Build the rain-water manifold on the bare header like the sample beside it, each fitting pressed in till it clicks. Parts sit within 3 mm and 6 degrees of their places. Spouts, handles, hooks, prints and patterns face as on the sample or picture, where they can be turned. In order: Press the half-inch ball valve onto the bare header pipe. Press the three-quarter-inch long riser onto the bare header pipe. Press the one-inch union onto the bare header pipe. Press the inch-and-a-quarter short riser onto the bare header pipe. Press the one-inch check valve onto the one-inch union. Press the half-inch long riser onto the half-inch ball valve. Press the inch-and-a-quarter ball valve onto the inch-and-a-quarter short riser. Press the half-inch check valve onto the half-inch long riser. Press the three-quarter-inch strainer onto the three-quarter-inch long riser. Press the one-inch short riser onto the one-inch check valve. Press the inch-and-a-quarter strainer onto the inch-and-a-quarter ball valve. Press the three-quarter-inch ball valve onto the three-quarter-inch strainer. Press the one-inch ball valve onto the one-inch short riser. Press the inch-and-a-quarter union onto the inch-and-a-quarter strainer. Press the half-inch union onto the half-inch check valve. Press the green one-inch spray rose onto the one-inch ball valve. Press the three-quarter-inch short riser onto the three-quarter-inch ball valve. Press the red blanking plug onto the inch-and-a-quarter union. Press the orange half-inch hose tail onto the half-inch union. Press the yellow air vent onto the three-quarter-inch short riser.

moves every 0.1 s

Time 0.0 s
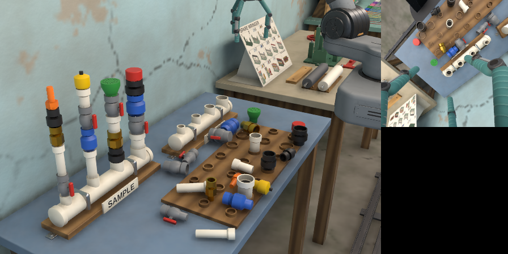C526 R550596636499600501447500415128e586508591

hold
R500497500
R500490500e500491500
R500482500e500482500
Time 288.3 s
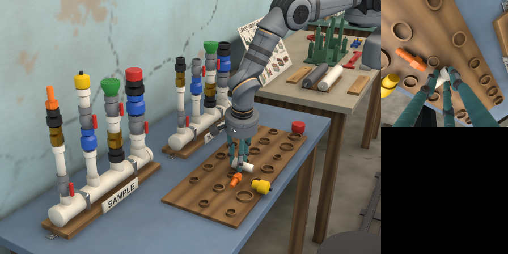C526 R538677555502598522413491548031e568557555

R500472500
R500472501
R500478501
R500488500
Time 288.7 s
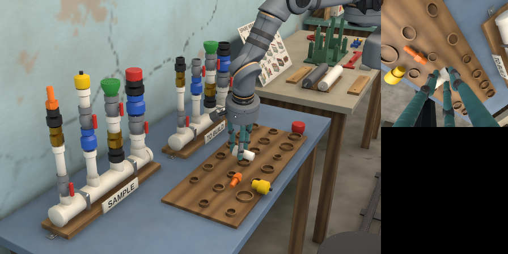C526 R537666555502598521413491548031e568547555

hold
hold
hold
hold
hold
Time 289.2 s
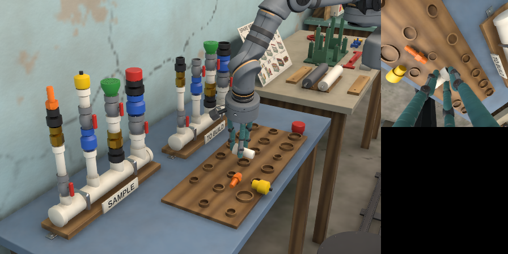C526 R537665555502598522413491548031e568546555

Re498497494
hold
Re499497492
R500500500
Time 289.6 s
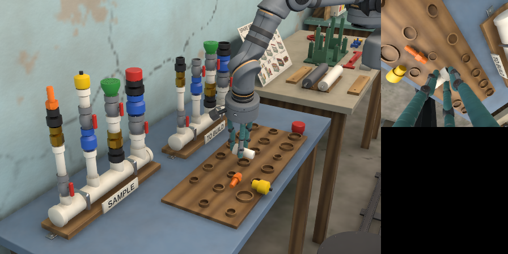C526 R538665555502598521413492548031e568545553

Re501498492
hold
Re504499493
hold
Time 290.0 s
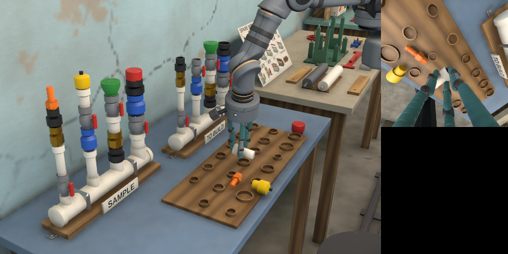C526 R538665555502598521413492548031e568545550

Re506502494
R499500500
R500500499e507504495
Re509504495
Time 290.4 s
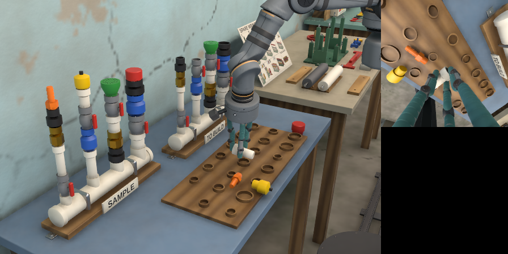C526 R537665555502598521413492548031e570546548

R500498501499499501500e509502498
R498495503497498501500e507496504
R496489507494496503500
R493482512491493505500
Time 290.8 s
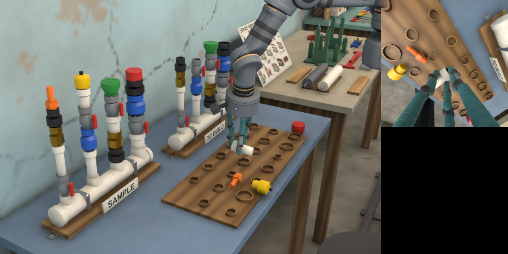C526 R536661557497599515411491544031e573543550

R491477516488492506500
R490473519487492508500
R489473519487493509500
R489475518490495509500
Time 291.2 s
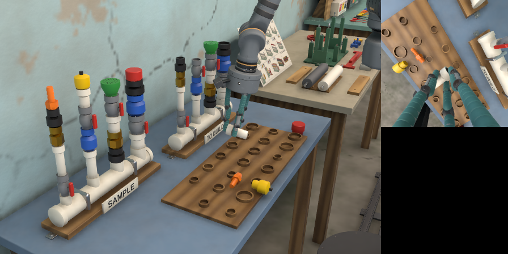C526 R532650565483598498408485536031e575528564

R490479516492496508500e510485525
R490480515493496508500e518492520
R489476516492496511500e524494521
R487472520492496513500e529495521
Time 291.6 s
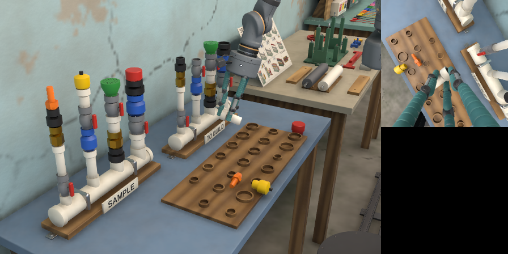C526 R528640573469594487409475533031e582522574

R485469525493496516500e532499521
R484468527494496517500
R484468528496496518500
R485469528497497518500e524503520
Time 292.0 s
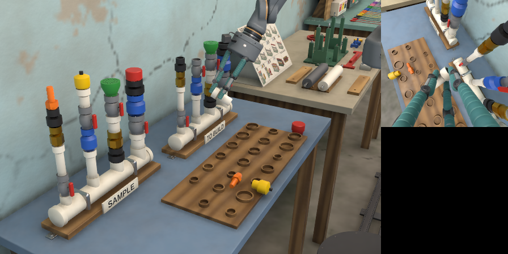C526 R522626585448582478416455530031e595522582

R485469528498497519500e520501520
R485470527499497519500e515503520
R486471526500497519500e512503519
R487473525501497519500e508503519
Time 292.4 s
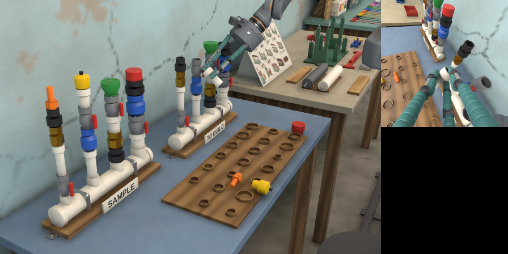C526 R517613596428565475431433527031e603522590

R488475525502498519500e505504519
R488476523503498519500e504505517
R489477522504498518500e501507517
R491479521505498518500e498508518
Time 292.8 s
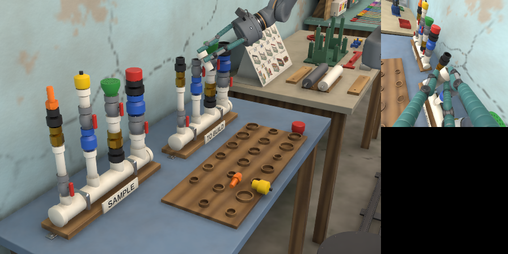C526 R512603607414545476450416520031e605524598

R491481519506498518500e497512517
R491483517506498518500e498515515
R493484516506498518500e498519515
R494486514506499518500e500523511
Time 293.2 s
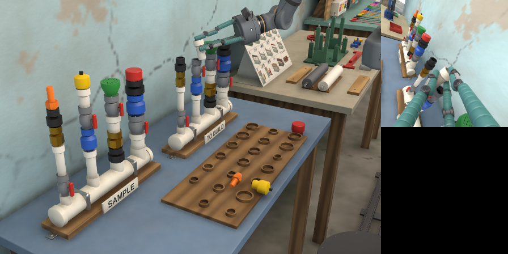C526 R509596614406523477474404510031e604530605

R494489512507499517500
R495491510507499516500
R497498508505500513500
R498504506504500510500
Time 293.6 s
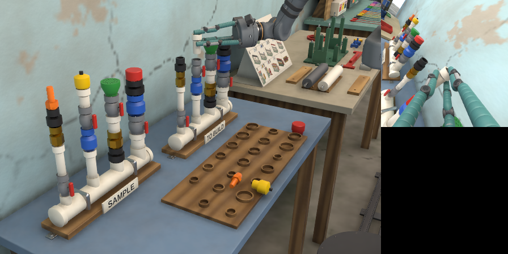C526 R507593618403505477495400500031e604541608

R499507503502500506500
R500508501
R500506500
hold
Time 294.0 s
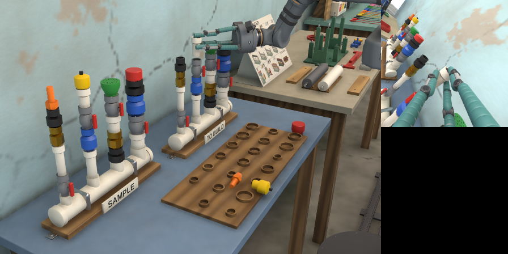C526 R507596619403502477498400499031e603547609

hold
R500502501
R501503501501500499500
R501505501501500498500
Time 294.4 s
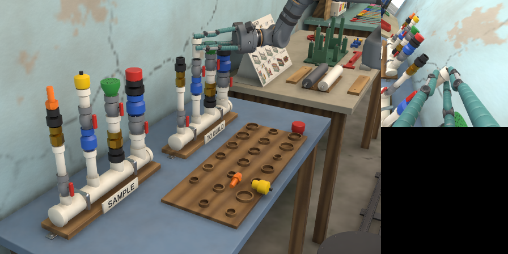C526 R507597619403503477497400498031e603547610

R501506501501500497500
R500507501
R500509500
R500511499
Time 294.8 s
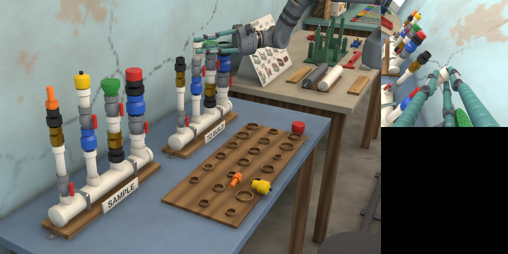C526 R508600619403505477495400498031e603548610

R500514499
R500515500501500500500
R500516500
R500519500
